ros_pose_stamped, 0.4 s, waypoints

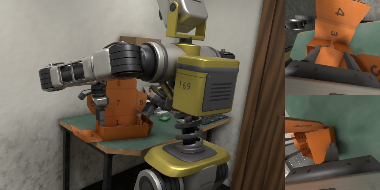R 418 -164 885, 21 45 -87, -10 -87 -48, 0. L 457 94 879, -1 -10 -100, 98 -19 1, 76. Base. Camera -542 572 1257, 79 -57 -21, -57 -82 8
right_pose: {position: {x: 0.4180, y: -0.1639, z: 0.8847}, orientation: {x: -0.963, y: 0.076, z: -0.092, w: 0.240}}
right_gripper: {position: 0.0000}
left_pose: {position: {x: 0.4574, y: 0.0943, z: 0.8787}, orientation: {x: 0.769, y: 0.637, z: -0.035, w: 0.033}}
left_gripper: {position: 0.0758}
base: {forward: 0.0000, left: 0.0000, turn_left: 0.000}

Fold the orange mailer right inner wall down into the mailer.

right_pose: {position: {x: 0.4225, y: -0.1257, z: 0.8847}, orientation: {x: -0.964, y: 0.063, z: -0.163, w: 0.200}}
right_gripper: {position: 0.0465}
left_pose: {position: {x: 0.4572, y: 0.0945, z: 0.8686}, orientation: {x: 0.769, y: 0.637, z: -0.039, w: 0.032}}
left_gripper: {position: 0.0764}
